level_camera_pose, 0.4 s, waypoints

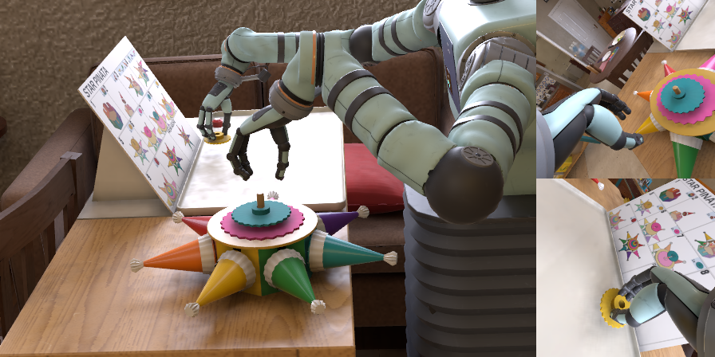R -159 666 1912, -1 100 1, -76 0 -65, 22, tips 13 20 104, 18 55 105, 4 56 105. L -40 493 1230, 0 100 0, 95 0 -31, 36, tips 13 -15 105, 18 -64 105, 3 -64 105. Base. Camera 716, -3 38 92, 100 7 0
R460667728499600501424500435022t500500500i500500500m500500500 L490623557500600500595500469036t500500500i500500500m500500500 B500500500

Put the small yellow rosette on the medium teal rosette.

R466660705500600500426500433007t501511498i500494498m500495499 Lt500501500
